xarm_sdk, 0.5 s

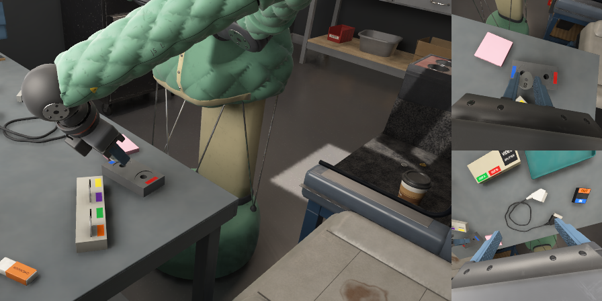R 695 62 239, 0 0 -100, 0 -100 0, 110. L 605 403 62, -58 -14 -80, -15 99 -6, 29. Camera 959 1038 503, -62 -60 -50, -73 68 9
right.set_servo_cartesian([695.5, 61.7, 239.0, 179.8, 0.1, 0.0])
right.set_gripper_position(850)
left.set_servo_cartesian([604.9, 402.9, 62.2, -175.5, -36.5, -174.2])
left.set_gripper_position(224)

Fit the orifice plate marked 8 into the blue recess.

right.set_servo_cartesian([695.4, 61.4, 239.1, 179.9, 0.1, 0.0])
left.set_servo_cartesian([592.9, 389.8, 49.3, -178.7, -46.5, -167.4])
left.set_gripper_position(164)
